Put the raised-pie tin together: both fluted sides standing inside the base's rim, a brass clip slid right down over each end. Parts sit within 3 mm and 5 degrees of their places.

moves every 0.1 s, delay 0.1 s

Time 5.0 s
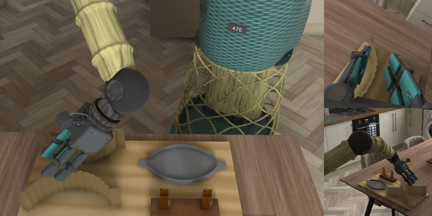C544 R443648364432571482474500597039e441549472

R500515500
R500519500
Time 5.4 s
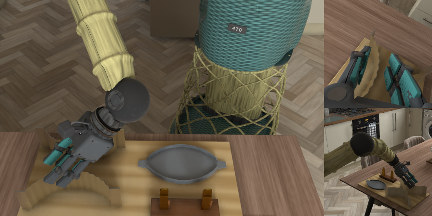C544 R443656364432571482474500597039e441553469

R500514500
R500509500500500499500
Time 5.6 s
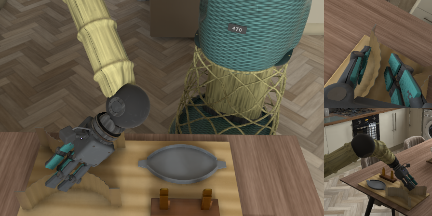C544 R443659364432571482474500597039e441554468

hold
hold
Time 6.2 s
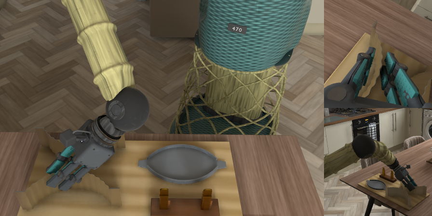C544 R443660364433572482475500597007e441555468

hold
hold
R500498500
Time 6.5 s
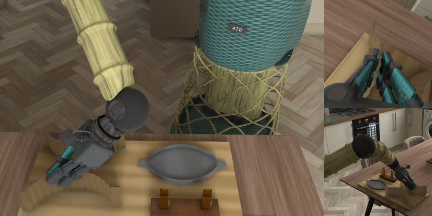C544 R443660364433572482475500597007e441555468

R500486500
R500473501
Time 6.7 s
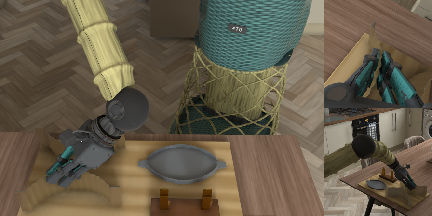C544 R443658364433572482474500597007e441554469

R501469501
R501474500
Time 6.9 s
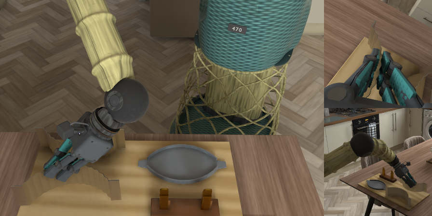C544 R443651364433572482474500597007e441550471

R501485500
hold
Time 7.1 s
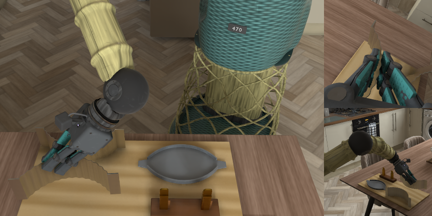C544 R443647364433572482475500597007e441549472

hold
hold
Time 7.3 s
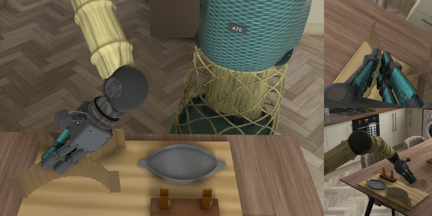C544 R443647364433572482475500597007e441549472

hold
R514500506
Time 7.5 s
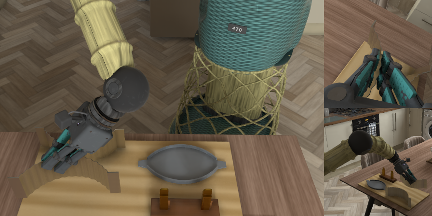C544 R443647364433572482475500597007e441549472

R529501513500501500500
R540500519
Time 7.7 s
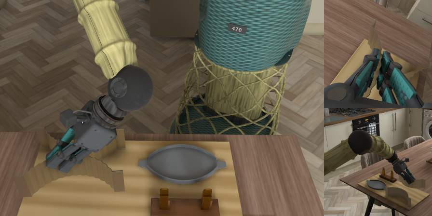C544 R449648367433572482475500597007e443547472

R544501521501502501500
R546502522
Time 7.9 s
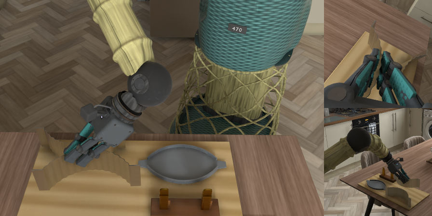C544 R459648372432571483476500597007e446545471

R547502522501502500500
R547501523501502500500
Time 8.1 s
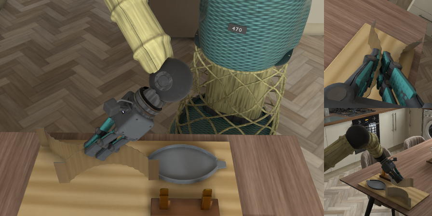C544 R469648376432571484477499597007e450543469

R547502523
R547502522501502500500e518496488
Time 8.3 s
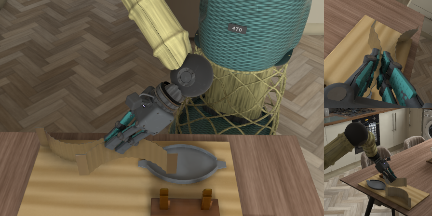C544 R479649382431571485478499597007e454541467

R547502522502502500500e520496487
R546502522502502500500
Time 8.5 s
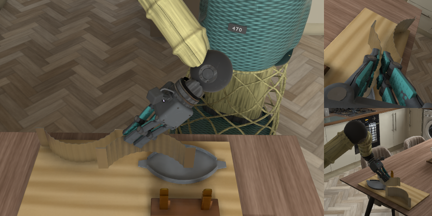C544 R489649387431571486479498598007e459540464

R545501522
R537501518
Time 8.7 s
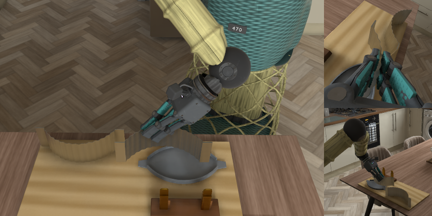C544 R499650391431571487480497598007e464538462

R526501513501502499500
R514500506
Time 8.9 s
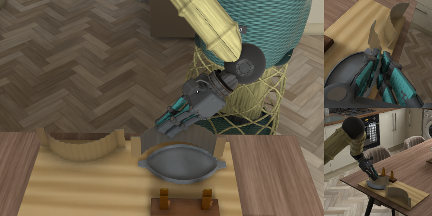C544 R505650395431571488481497598007e467538460

hold
R500500500500500500500
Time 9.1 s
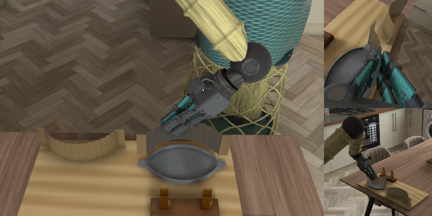C544 R506650395431571489481497598007e468538460

hold
hold
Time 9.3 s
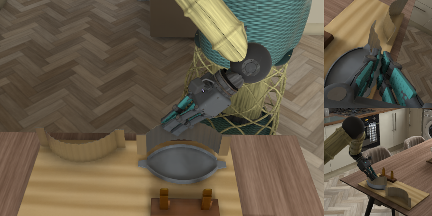C544 R506650395431571489481497598007e468538460

R501499500
R501504500
R501512499500501499500
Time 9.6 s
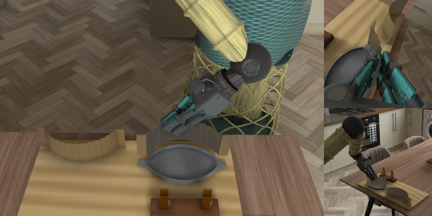C544 R506650395431571489481497598007e468538459

R501516498
R500515499
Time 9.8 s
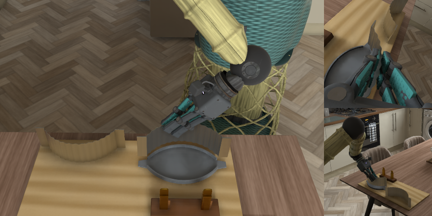C544 R506654395431572490482497598007e469540457

R501512500
R501509500
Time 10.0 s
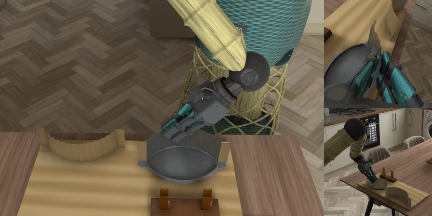C544 R506657394431572490482497598007e469542456

R501505500
hold
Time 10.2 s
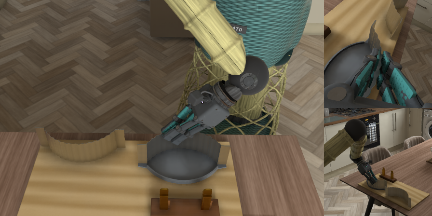C544 R506658394431572490482497598007e469542455

hold
R500502501501500500532
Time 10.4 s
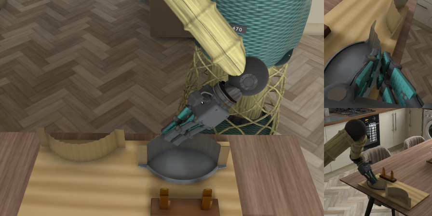C544 R507658394431572490482497598007e469542455

hold
R500501500
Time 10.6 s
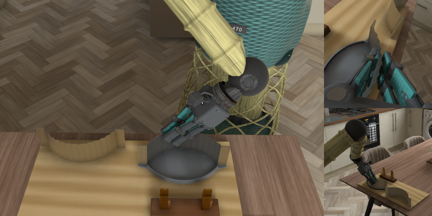C544 R506659395431572490482496598031e469543455

hold
hold
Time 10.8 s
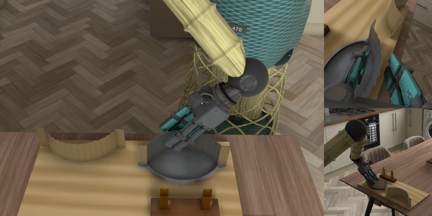C544 R506659394431572490482496598039e469543455

hold
R499492500
R497477500
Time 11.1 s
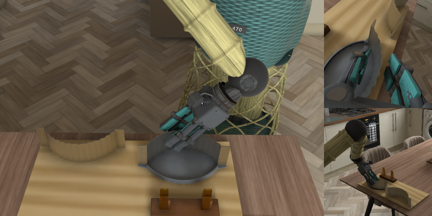C544 R506659394431572490482496598039e469542456

R487467499499498500500e485485522
R472466497499496499500
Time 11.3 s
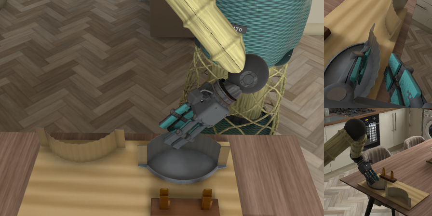C544 R505653394431572490482496598039e466538460

R458475495500494499500
R451487494499493499500
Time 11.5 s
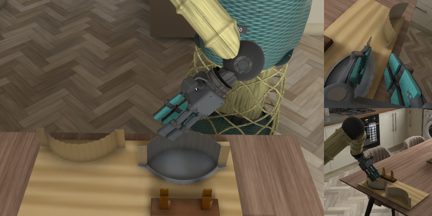C544 R498646393432573487478497597039e459536468

R450494494499493500500
R448497494499493500500
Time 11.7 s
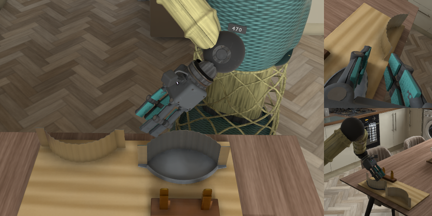C544 R487644392434573483472498596039e451536474

R449500494499492499500
R449502494499492499500
